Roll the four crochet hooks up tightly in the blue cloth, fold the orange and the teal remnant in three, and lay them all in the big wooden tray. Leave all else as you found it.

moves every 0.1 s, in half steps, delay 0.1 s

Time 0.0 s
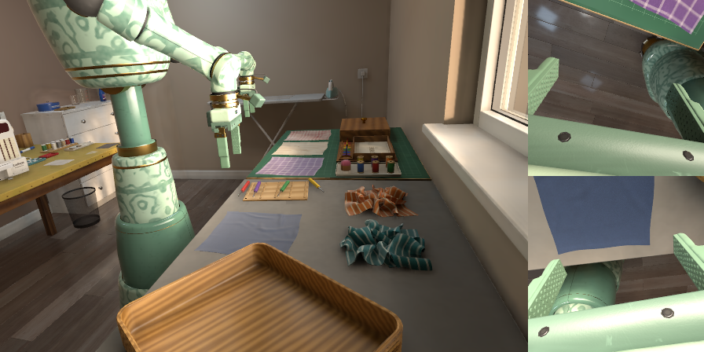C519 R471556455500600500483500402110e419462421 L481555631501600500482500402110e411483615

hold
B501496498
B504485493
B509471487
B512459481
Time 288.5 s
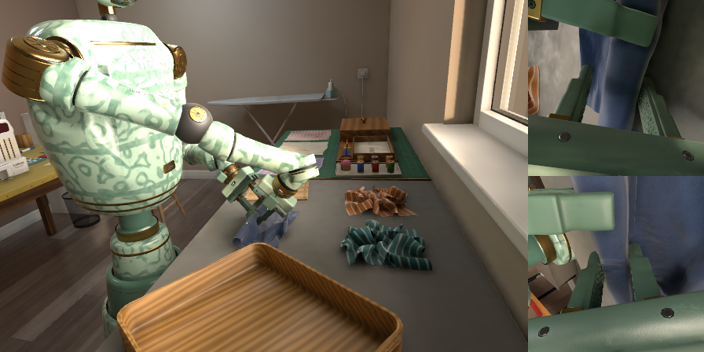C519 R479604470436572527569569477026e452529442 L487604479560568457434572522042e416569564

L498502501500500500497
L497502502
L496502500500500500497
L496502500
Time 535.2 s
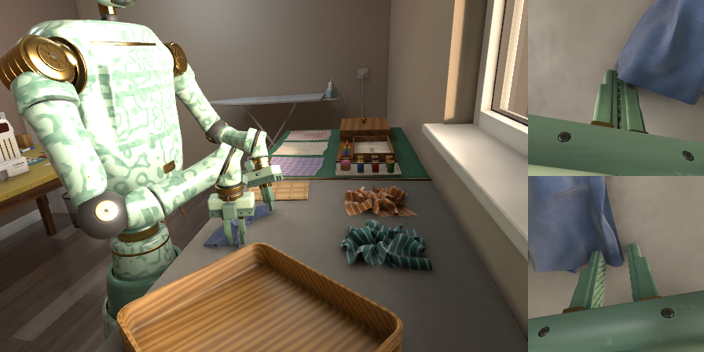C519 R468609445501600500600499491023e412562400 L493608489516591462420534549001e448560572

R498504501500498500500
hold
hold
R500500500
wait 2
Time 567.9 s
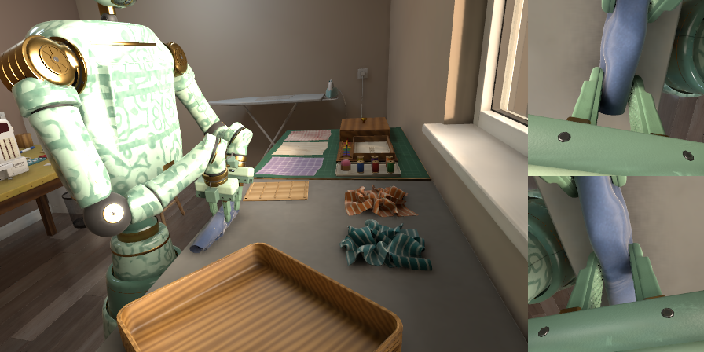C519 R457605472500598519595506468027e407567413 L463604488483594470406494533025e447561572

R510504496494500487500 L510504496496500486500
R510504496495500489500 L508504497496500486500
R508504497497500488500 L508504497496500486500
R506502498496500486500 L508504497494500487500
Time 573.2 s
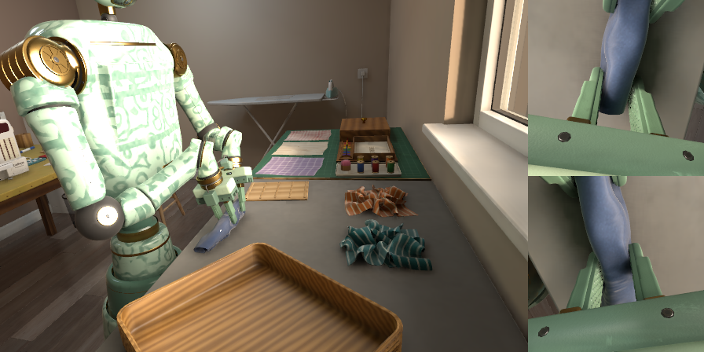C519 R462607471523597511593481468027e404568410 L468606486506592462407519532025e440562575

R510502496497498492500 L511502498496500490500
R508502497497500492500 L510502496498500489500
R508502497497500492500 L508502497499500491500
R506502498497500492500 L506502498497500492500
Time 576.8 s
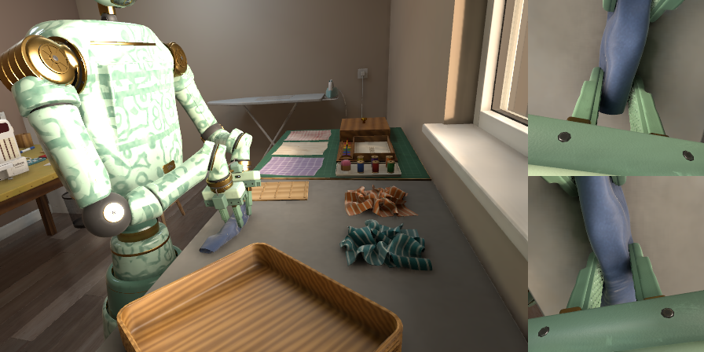C519 R466609469516598513594489468027e408566410 L472609485499594465406511533025e444562571

L500498500
hold
hold
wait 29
R500500500500500500503 L500500500500500500504
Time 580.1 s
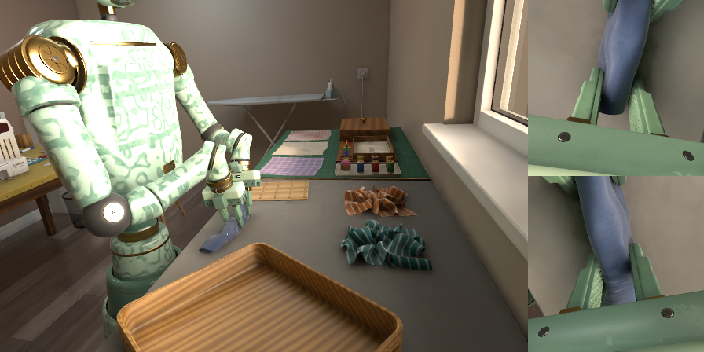C519 R466609469516598513594489468027e408566410 L472609485499594465406511533025e444562571

hold
L500498500500500500503
hold
hold
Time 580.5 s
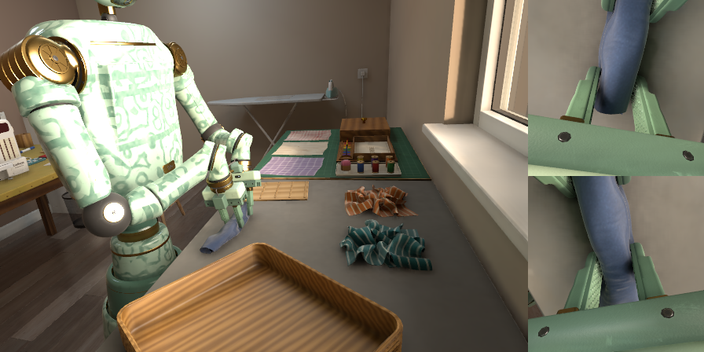C519 R466609469516598513594489468030e408566410 L472609485499594465406511533032e444562571

hold
R499500498500500500503
hold
R498498501500500500497
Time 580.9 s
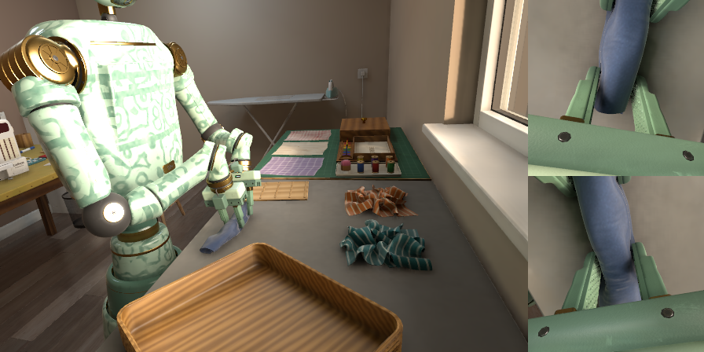C519 R466609469516598513594489468033e408566410 L472608485499594465406511533032e444562571

hold
hold
R500500500
hold
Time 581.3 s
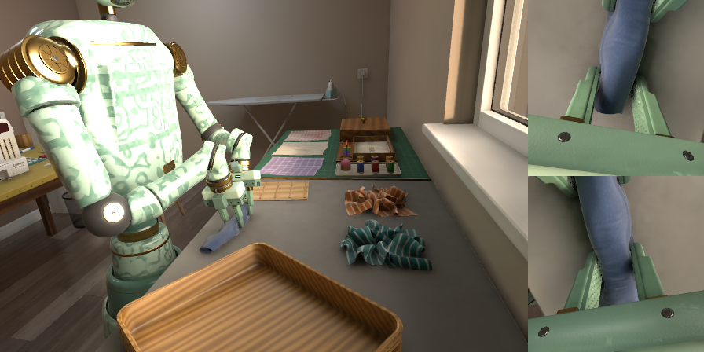C519 R466609469516598513594489468030e408566410 L472608485499594465406511533032e444562571

hold
R500500500500500500503
hold
hold
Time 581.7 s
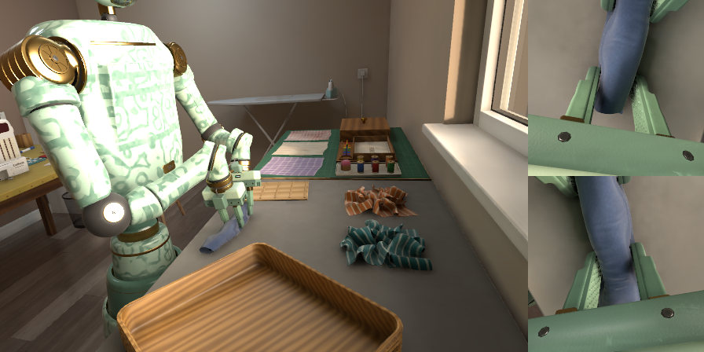C519 R466609469516598513594489468033e408566410 L472608485499594465406511533032e444562571

R500498500500500500497
hold
hold
hold
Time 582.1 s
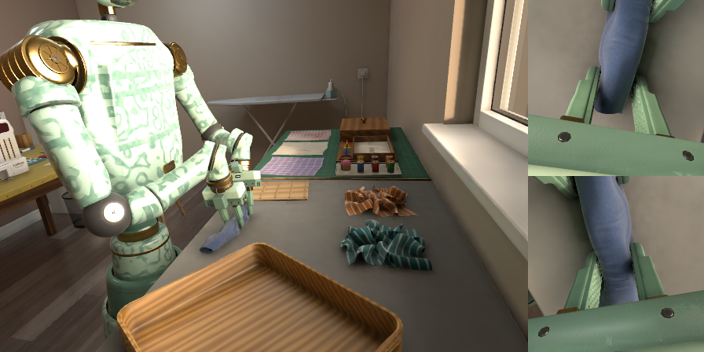C519 R466609469516598513594489468030e408566410 L472608485499594465406511533032e444562571

hold
hold
hold
R498500501500500500503
hold
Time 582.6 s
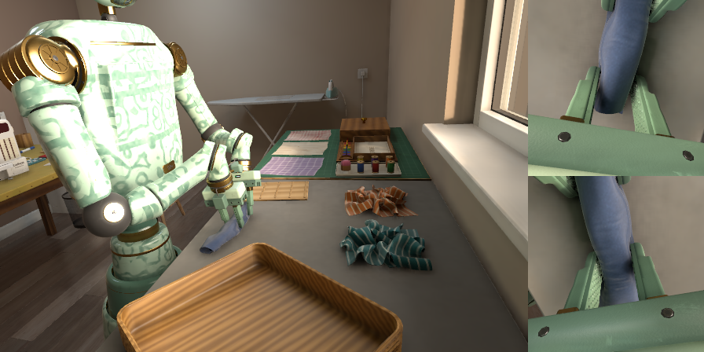C519 R466609469516598513594489468031e408566410 L472608485499594465406511533032e444562571

R500500500500500500497
hold
hold
hold
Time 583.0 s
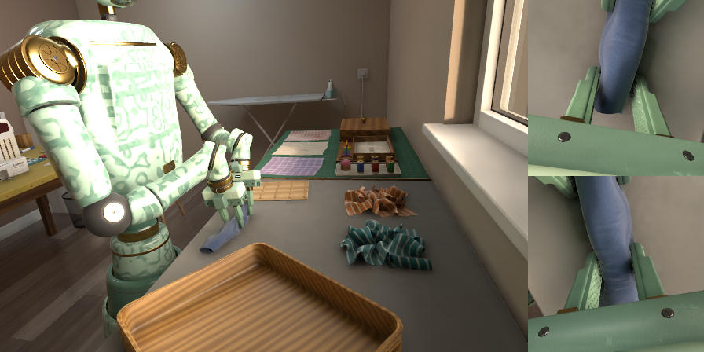C519 R466609469516598513594489468030e408566410 L472608485499594465406511533032e444562571

hold
hold
R497498499500500500503
hold
R500500500500500500497
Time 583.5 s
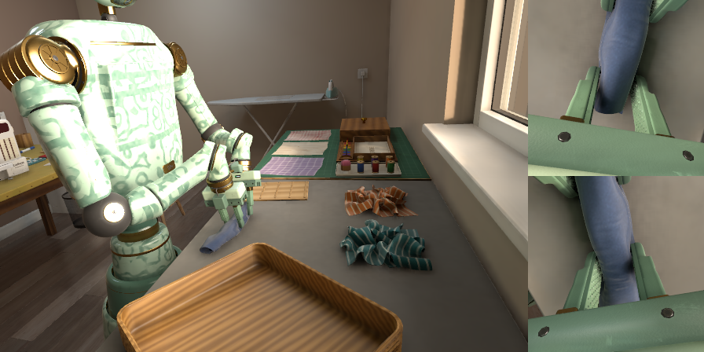C519 R466609469516598513594489468033e408566410 L472608485499594465406511533032e444562571

hold
hold
hold
hold
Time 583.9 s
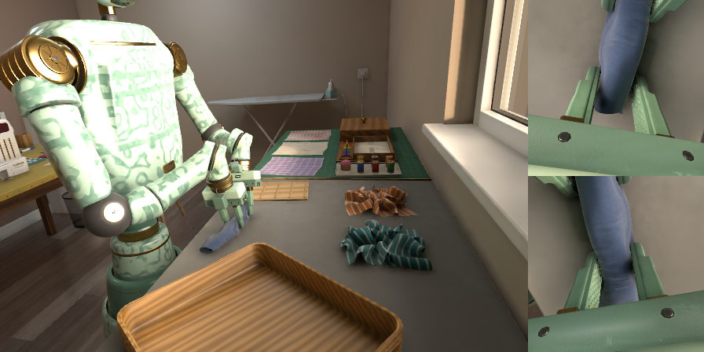C519 R466609469516598513594489468030e408566410 L472609485499594465406511533032e444562571

hold
hold
R500498500500500500503
hold
hold
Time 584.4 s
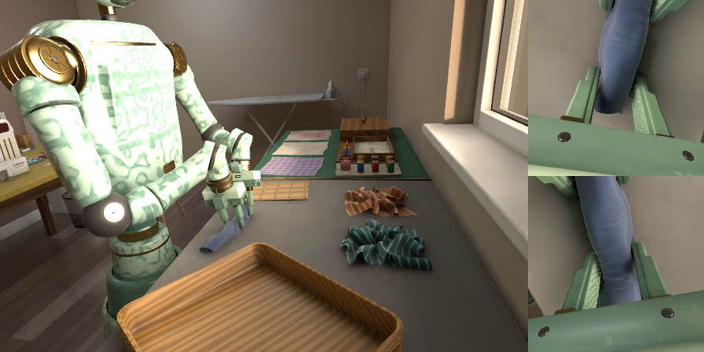C519 R466609469516598513594489468033e408566410 L472608485499594465406511533032e444562571

R498500501500500500497
hold
hold
hold
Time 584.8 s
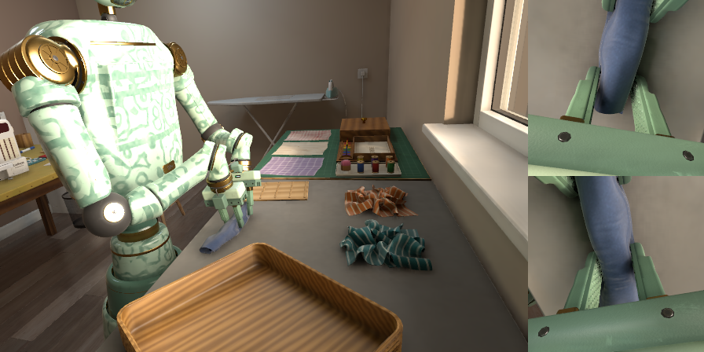C519 R466609469516598513594489468030e408566410 L472608485499594465406511533032e444562571

hold
hold
R500500500500500500503
hold
L500500500500500500503
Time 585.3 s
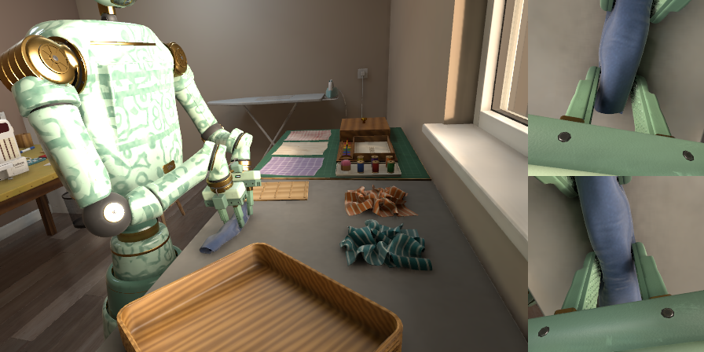C519 R466609469515598513594489468033e408566410 L472608485499594465406511533032e444562571

hold
R499498498500500500505 L498500501500500500506
hold
L500498500
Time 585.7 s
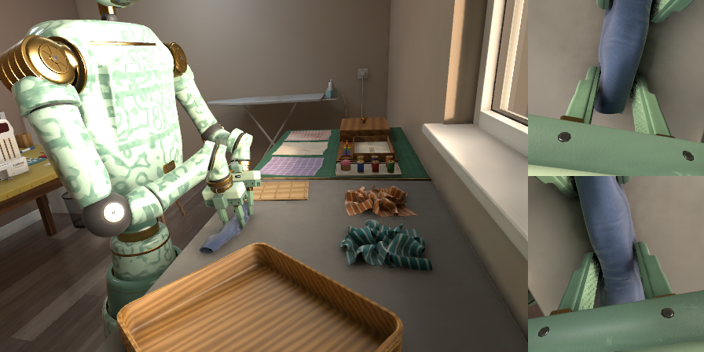C519 R466609469515598513594489468038e408566410 L472609485499594465406511533032e444562571

hold
R500500500500500500504 L500498500500500500504
hold
R498498501500500500504 L500500500500500500504
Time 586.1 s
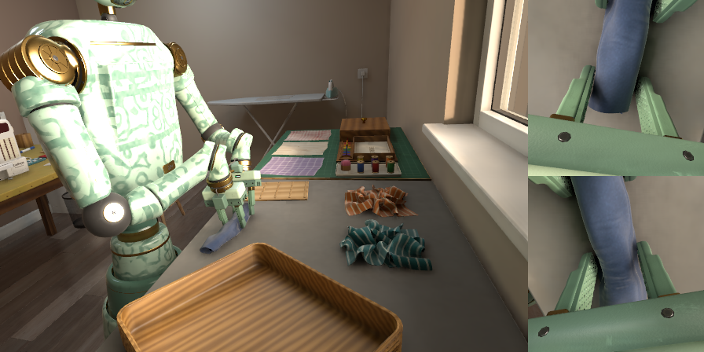C519 R466609469515598513594489468042e408566410 L472608485499594465406511533042e444562571

hold
R500500500500500500504 L499500498500500500503
R500500500
R500498500500500500504 L498498501500500500505
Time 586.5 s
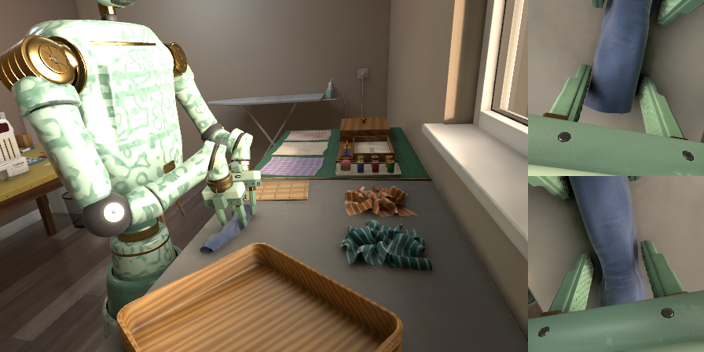C519 R466609469515598513594490468050e408566410 L472609485499594465406511533049e444562571

R500496500 L499496503
R500494500 L499494503
R497486499 L500488504
R496480498 L500480507
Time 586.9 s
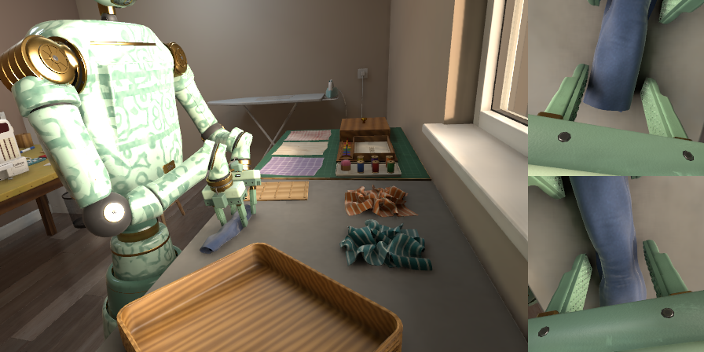C519 R466608469515598513594490468054e408566410 L472608485499594465406511533054e445562571

R495470496 L499470510
R494462494500500500503 L501464513
R494458494 L500460514
R492456495e500502507 L500458514
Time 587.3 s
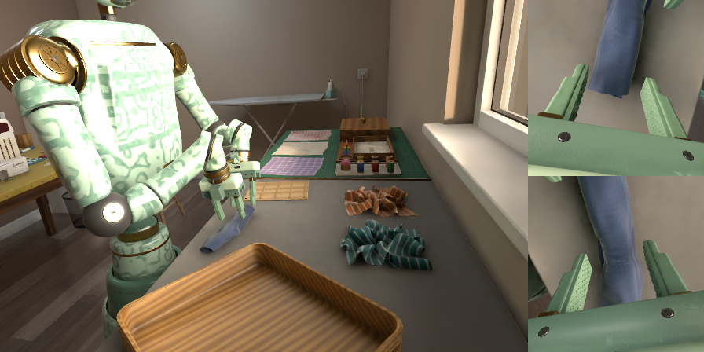C519 R465601468516598513594489468054e408566410 L472601488499594465406511533054e446560574

R492458495 L501460516
R492464495500500500503 L500464514e509490511
R495472496498500501503 L499472510
R496478498 L500480507
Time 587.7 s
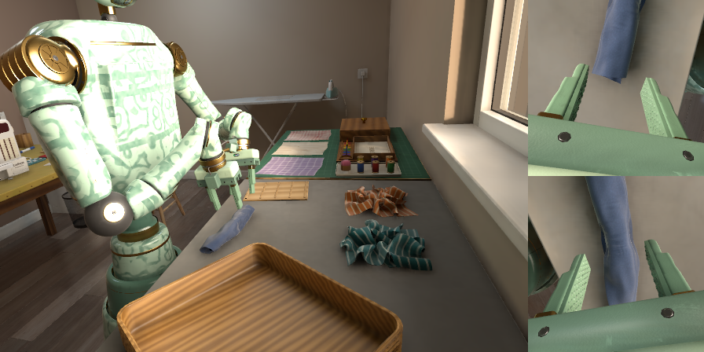C519 R463593467516598513594489468057e409566411 L472593491499594465406511533054e449557577

R499488498500500500500 L500490504
R500496500
hold
hold
R505488490498500501497 L510488496502500499500
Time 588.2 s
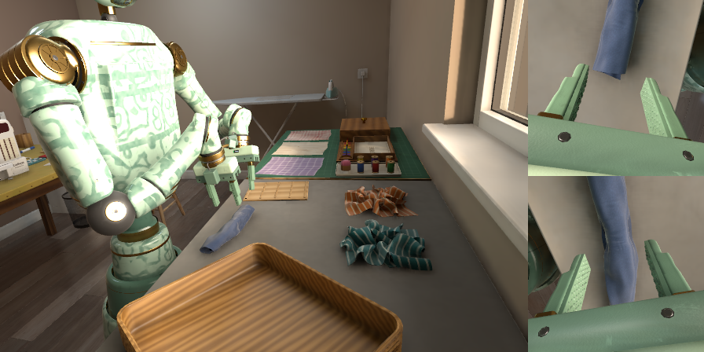C519 R463590467516598513594489468057e410566411 L472591492499594465406511533054e450556578

R515476479499498503493 L521474492504500500495
R526466467499496503500e537478472 L533462484507500500500
R535458459499496503495e557458448 L542456481510500501495
R538454455499496506500e568440431 L545452478510498501500
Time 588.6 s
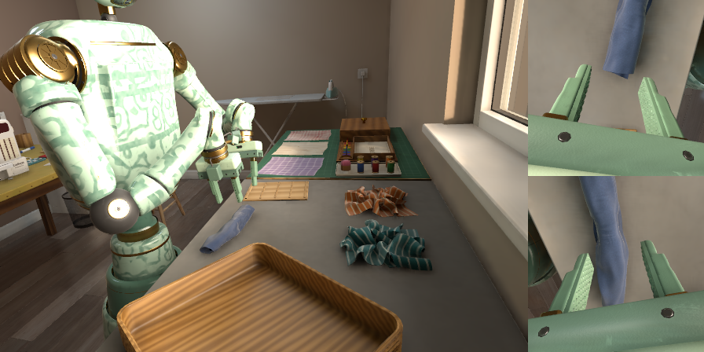C519 R466586463514598512595490469050e414564408 L476586490499595468406510533049e457555574

R539454454499496506496e560440441 L547452480510498501496
R541458456499498506500 L548456479510498501500
R544460458500498504496 L548460479510498501497
R547462458500496504500e538448467 L549460476510500501500
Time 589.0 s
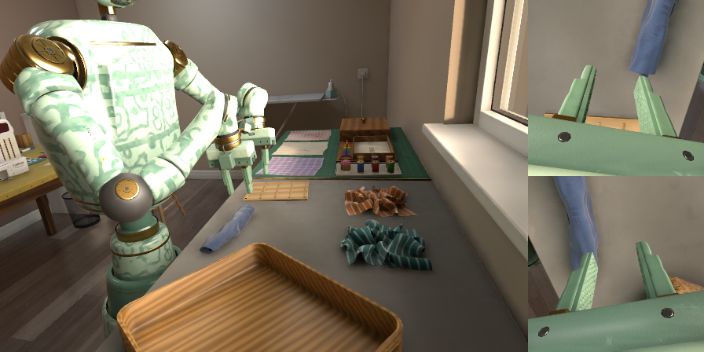C519 R475576453510599512596493472041e426552396 L486576485499597475406507532040e471548565

R549464457498496504496e536446468 L549462476510500501496
R549466457498498504500e532454480 L551466475507500500500
R550466459498498504497e527464490 L552466477507500500496
R553468460499498503500e527468497 L552468477507500500500
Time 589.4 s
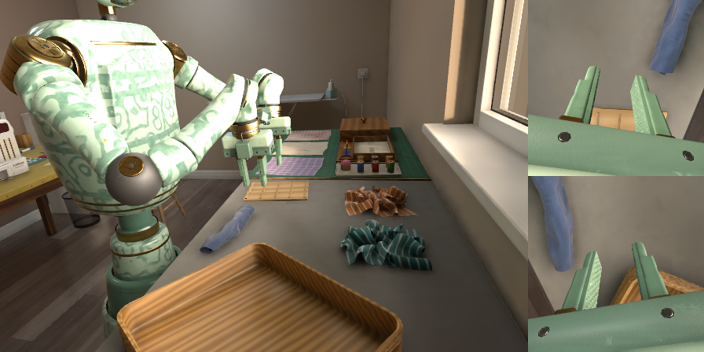C519 R485569444507599511597496474033e434541390 L497569480498598482406504533033e482540556

R555470460499498503497e527468502 L553470476507498500500
R550476464498498504500e525472506 L548476479507500500500
R541480472 L540480482506500501496
R532486480 L529486486
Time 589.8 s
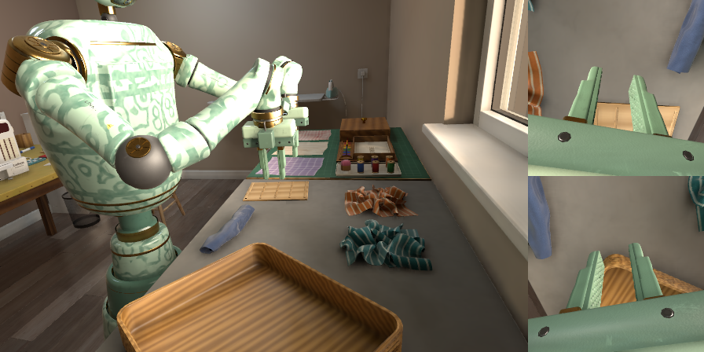C519 R497563435503599510597499476027e440534390 L508562475497599488405501533029e488532546

R524488485500500500500 L520488490502500499500
R512494493 L511494495
hold
hold
